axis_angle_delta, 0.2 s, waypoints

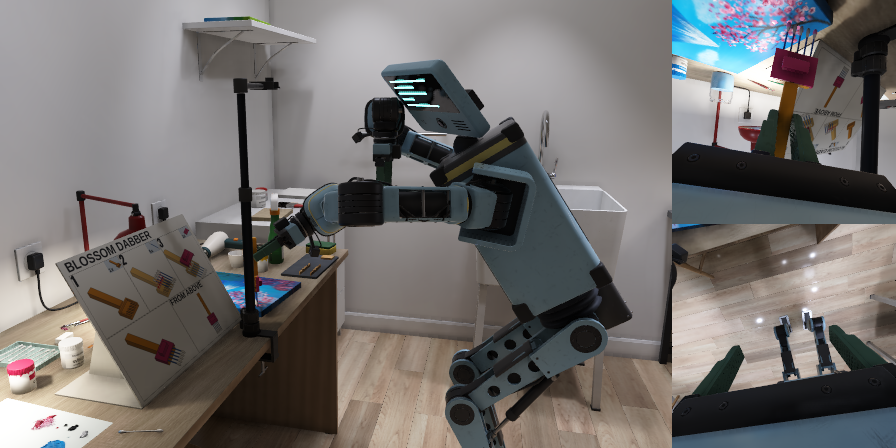R 363 43 298, 0 0 -100, 0 -100 0, 110. L 642 311 148, 71 50 -49, -51 85 12, 17. Base. Camera 87 1584 556, 25 -94 -23, -97 -26 -1

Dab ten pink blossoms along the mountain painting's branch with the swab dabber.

right position: 0.0 0.0 0.0
left position: 0.7 0.1 0.7; rotation: -0.98 0.14 0.12 0.1; gripper: 0.0
base: 0.0 0.0 0.0
